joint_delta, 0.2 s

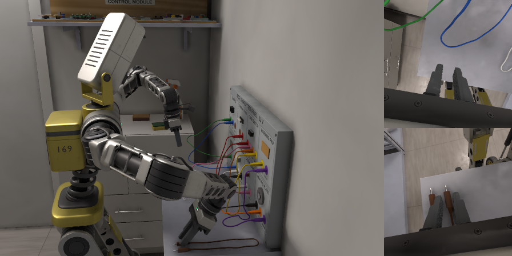R joints 99 63 -125 108 -69 87 43, 276 -302 22, -57 5 -82, 8 100 0, 20. L joints 116 55 -110 133 92 -77 69, 356 180 148, 19 -3 -98, -12 -99 1, 20. Torso joints 420. Base. Camera 93 -1163 685, 22 92 -32, 97 -23 1

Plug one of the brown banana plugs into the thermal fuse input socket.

R490497497499493490497500 B500500500
